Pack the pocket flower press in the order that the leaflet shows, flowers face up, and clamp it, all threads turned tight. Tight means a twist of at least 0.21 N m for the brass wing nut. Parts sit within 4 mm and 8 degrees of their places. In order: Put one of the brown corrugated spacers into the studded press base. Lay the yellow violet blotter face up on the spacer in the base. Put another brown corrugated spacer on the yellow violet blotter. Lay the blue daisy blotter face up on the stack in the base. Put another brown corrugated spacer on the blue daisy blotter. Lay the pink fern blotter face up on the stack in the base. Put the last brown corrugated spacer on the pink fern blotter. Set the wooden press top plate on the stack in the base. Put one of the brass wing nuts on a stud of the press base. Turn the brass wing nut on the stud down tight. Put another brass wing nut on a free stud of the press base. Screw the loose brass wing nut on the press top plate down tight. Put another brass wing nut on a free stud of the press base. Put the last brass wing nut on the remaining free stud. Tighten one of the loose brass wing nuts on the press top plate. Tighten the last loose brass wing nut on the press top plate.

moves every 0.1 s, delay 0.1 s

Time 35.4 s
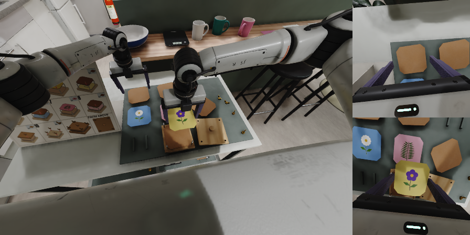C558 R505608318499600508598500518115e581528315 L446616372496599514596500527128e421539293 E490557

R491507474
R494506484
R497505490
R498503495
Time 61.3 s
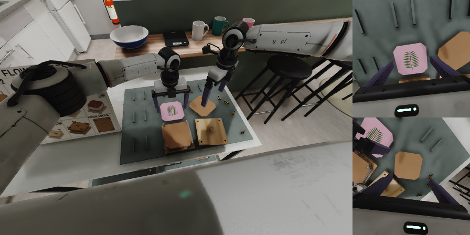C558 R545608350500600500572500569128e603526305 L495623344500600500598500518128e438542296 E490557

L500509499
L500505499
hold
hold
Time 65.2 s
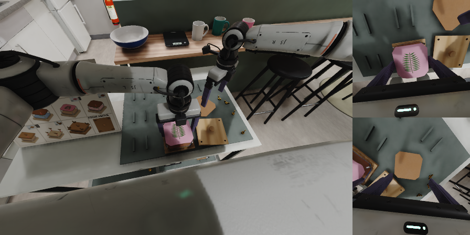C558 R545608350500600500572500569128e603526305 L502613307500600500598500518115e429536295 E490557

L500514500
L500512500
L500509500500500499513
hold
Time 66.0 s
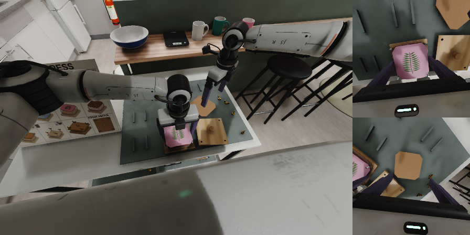C558 R545608350500600500572500569128e603526305 L502620307500600500598500518115e429540295 E490557

hold
hold
hold
hold
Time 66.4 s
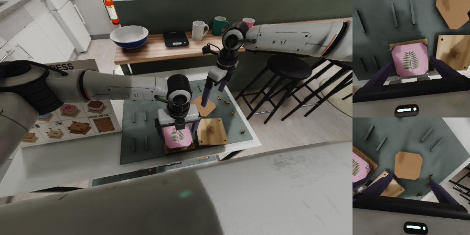C558 R545608350500600500572500569128e603526305 L502620307500600500598500518128e429540295 E490557

hold
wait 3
R495501501 L500494500
R489503502 L499487501
R483508504 L494477503
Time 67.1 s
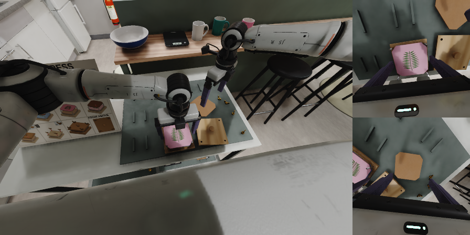C558 R543608351500600500572500569128e603526306 L502618307501600500598499518128e428540295 E490557

R480513505 L487471504500500500460
R485517504 L472478510500500500460
R493519501 L458491515500500500460
R498516500 L452498517
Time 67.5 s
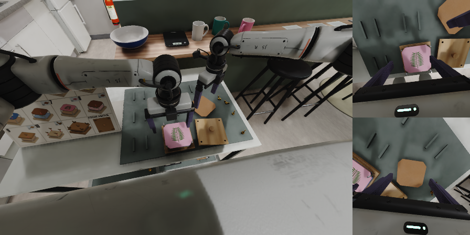C558 R537614352500600500572500569128e596528310 L493608310501600500598499518118e422534294 E490557

R500512500 L451500517500500501460
R500506500 L452499517500500501460
R500502500 L452499517500500501465
L455499516
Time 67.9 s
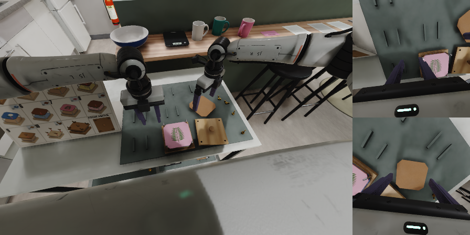C558 R536618352500600500572500569128e595531310 L472608318501600500598499518041e405533287 E490557

L461499514
L472499511500500500500
L482500507
L492500503
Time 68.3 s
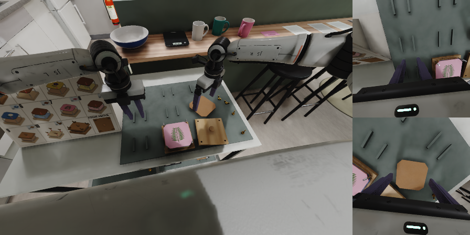C558 R536618352500600500572500569128e595531310 L457608323501600500598499518038e395533281 E490557

hold
hold
hold
R500505500
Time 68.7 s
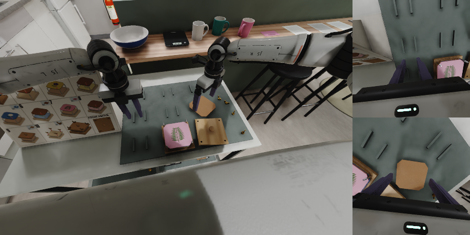C558 R536618352500600500572500569128e595531310 L455608324500600500598499518038e394533280 E490557

R500510500
R500515501
R500516501
R500514500
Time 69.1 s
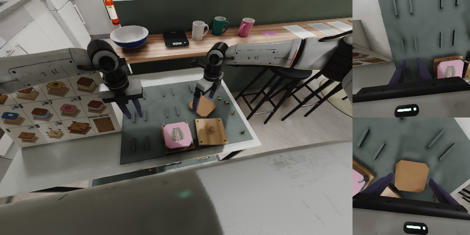C558 R536623352500600500572500569128e595533310 L456608324500600500598500518038e394533280 E490557

R499509500
R499505500
hold
hold
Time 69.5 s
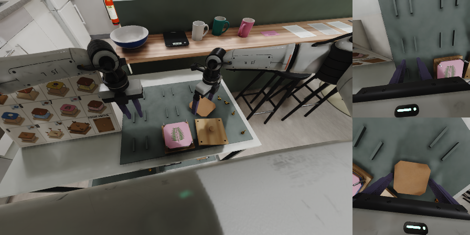C558 R536627352500600500572500569128e594535311 L456608324500600500598500518038e394533280 E490557

R500499500500500500488
hold
R500500500
hold
hold
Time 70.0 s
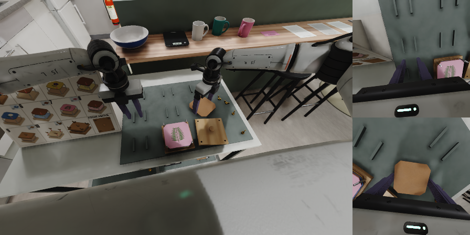C558 R536627352500600500572500569117e594535311 L456608324500600500598500518038e394533280 E490557

hold
R500495500
R500487500
R500474500
R499465498
R491466487499504500500e501480499
